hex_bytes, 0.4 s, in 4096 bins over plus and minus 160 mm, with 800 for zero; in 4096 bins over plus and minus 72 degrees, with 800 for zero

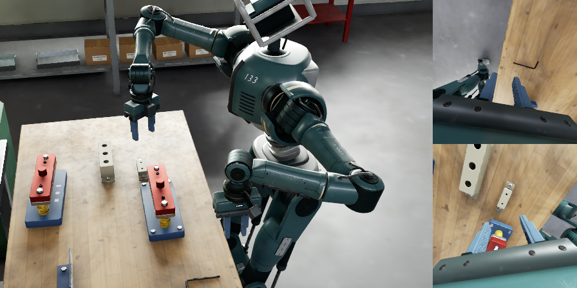R -212 988 1524, -1 100 0, 64 0 77, 60. L 70 986 1065, 0 100 1, -98 0 -22, 32. Base. Camera 1154, 1 56 83, 100 -2 0

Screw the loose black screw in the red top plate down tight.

9488C47FF8007F980074F800800800800800800B65800800800
